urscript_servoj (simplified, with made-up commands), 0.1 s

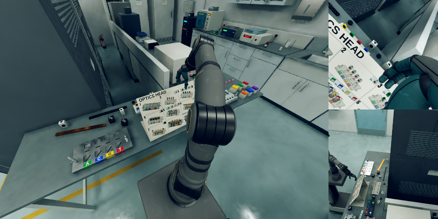R joints 48 4 12 81 16 73 -38, 422 -196 345, -16 -1 -99, 99 1 -16, 50, tips 13 8 105, 18 70 105, 3 71 105. Torso joints 583. Base. Camera 10 122 677, 62 -31 -72, -45 -89 0
servoj([0.8294, 0.0655, 0.2146, 1.4088, 0.2752, 1.2751, -0.6592])
rq_move(97)
set_thumb([0.013, 0.008, 0.105])
set_index([0.018, 0.070, 0.105])
set_middle([0.003, 0.071, 0.105])
set_torso([0.583])
set_base([0.000, 0.000, 0.0000])

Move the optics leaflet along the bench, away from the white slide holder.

servoj([0.7129, 0.2465, 0.2627, 1.1891, 0.1405, 1.3347, -0.4967])
rq_move(96)
set_index([0.018, 0.071, 0.105])
set_base([0.000, 0.000, 0.0002])
